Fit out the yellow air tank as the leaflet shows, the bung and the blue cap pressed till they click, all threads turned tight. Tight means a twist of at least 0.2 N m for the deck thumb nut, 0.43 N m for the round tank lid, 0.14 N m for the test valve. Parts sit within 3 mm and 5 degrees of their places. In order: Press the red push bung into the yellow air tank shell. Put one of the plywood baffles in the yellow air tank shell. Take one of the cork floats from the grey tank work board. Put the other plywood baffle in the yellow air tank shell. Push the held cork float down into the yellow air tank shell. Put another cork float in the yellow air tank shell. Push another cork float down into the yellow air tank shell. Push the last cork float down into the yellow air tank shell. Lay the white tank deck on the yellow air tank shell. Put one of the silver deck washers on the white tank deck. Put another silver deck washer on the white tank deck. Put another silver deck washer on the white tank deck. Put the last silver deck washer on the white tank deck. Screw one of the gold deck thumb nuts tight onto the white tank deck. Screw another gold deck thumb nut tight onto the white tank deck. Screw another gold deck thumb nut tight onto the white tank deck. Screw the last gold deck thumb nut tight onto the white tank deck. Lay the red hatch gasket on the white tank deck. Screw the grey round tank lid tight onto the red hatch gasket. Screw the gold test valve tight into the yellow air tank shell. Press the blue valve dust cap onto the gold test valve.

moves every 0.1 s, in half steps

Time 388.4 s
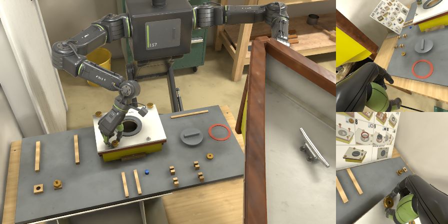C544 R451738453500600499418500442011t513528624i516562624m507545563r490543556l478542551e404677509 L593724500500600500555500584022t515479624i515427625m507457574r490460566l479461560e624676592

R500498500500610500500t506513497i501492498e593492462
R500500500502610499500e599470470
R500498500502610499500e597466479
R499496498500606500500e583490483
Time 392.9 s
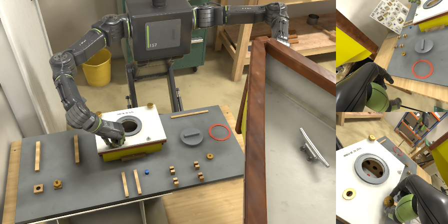C544 R452738452500600500597500524010t514530624i515565625m507544574r490540566l479539559e399690511 L593724500500600500555500584022t515479624i515427625m507457574r490460566l479461560e624676593

R496498501500596500500t502512497i502488497r500500497e424488553
R497498502499600498500t503512497i502488497m500500497r500500497l501501497
R497498502499590498500m500500497r500500497e450476544 Le499500496
R497498502499584498500m500500497r500500497l501501498
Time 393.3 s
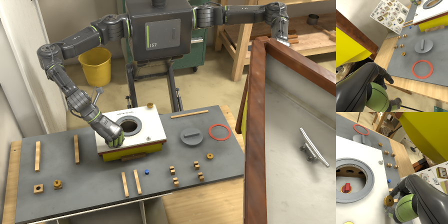C544 R451738452499600500590501457008t514531624i516565625m507544570r490540562l479540555e385686521 L593724501500600500555500584022t515479624i515427625m507457574r490460566l479461560e624676593

R498498501499580498500m500500497r500500497l500500498
R500498503499578498500
R500498503499578498500m500500497r500501497l500500498e498480504
R500498503500578500500
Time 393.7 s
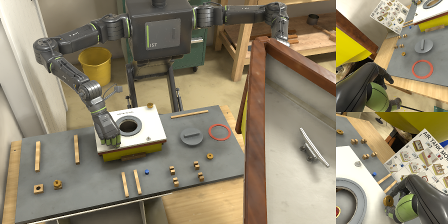C544 R450738452500600500551500414008t514531624i516564625m507544566r490540558l479540553e382682525 L593724500500600500555500584022t515479624i515427625m507457574r490460566l479461560e624677592

R500496503500578500500t503512496m500500497l500501498
R498498501499586498500
R500498500500598500500m500501498r500501499l500501499e548488457
R501498502500608500500
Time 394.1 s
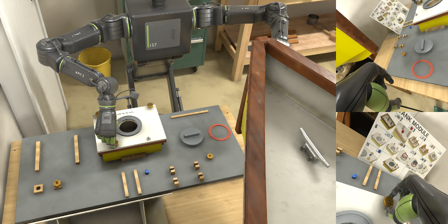C544 R450738453500600500489500401009t514530624i516563625m507544563r490541557l478541551e388680519 L593724500500600500555500584022t515479624i515427625m507457574r490460566l479461560e624677592

R501498502498612501500e581488441
R500498500498612501500t504514497i500491497r499502499
R500498500500610500500e588500451
R500498500502610499500t507515497i501493498e594492457
